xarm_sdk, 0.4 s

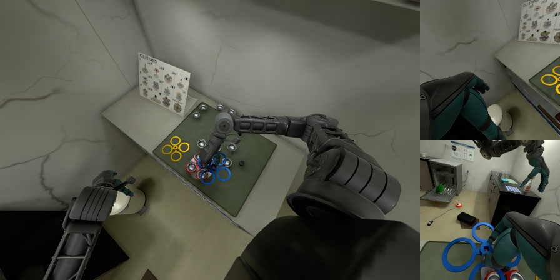R 312 -200 1031, -33 9 -94, 28 96 0, 13, tips 16 25 124, 16 60 125, 7 45 63, -10 43 56. L 526 102 1107, 0 0 -100, -100 0 0, 96, tips 15 12 123, 21 -106 124, 4 -106 125, -13 -107 122. Base. Camera 201 -48 1673, 29 -35 -89, -76 -65 0
right.set_servo_cartesian([312.2, -200.1, 1031.1, -179.8, -19.9, 163.5])
right.set_gripper_position(111)
right.move_thumb(16.3, 24.8, 124.2)
right.move_index(16.2, 60.2, 125.2)
right.move_middle(6.6, 44.6, 63.3)
right.move_ring(-10.4, 42.7, 55.8)
left.set_servo_cartesian([526.3, 102.1, 1106.7, -180.0, 0.1, -90.0])
left.set_gripper_position(850)
left.move_thumb(15.0, 12.0, 123.1)
left.move_index(21.1, -105.6, 124.2)
left.move_middle(4.0, -106.2, 125.3)
left.move_ring(-12.6, -106.9, 121.5)
base.move(0.0, 0.0, 0.0)

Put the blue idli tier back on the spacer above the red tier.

right.set_servo_cartesian([386.9, -194.1, 1029.9, -179.7, -19.9, 163.0])
right.set_gripper_position(0)
right.move_thumb(17.8, 40.7, 120.1)
right.move_index(18.5, 44.6, 119.3)
right.move_middle(6.6, 44.6, 63.2)
right.move_ring(-10.3, 42.3, 55.9)
left.set_servo_cartesian([526.6, 102.2, 1106.8, -180.0, 0.0, -90.0])
base.move(-0.2, 0.0, 0.0)
